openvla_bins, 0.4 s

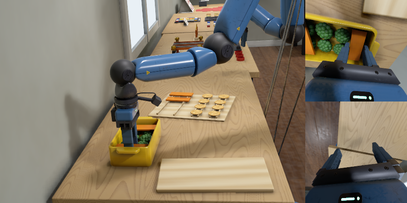R 396 -277 1912, 0 91 43, -94 14 -30, 94. L -65 128 1179, 8 94 33, -17 34 -92, 41. Base. Camera 568, -7 -94 -33

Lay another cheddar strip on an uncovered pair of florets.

128 128 128 128 128 128 255 127 117 124 128 128 128 112 128 128 128
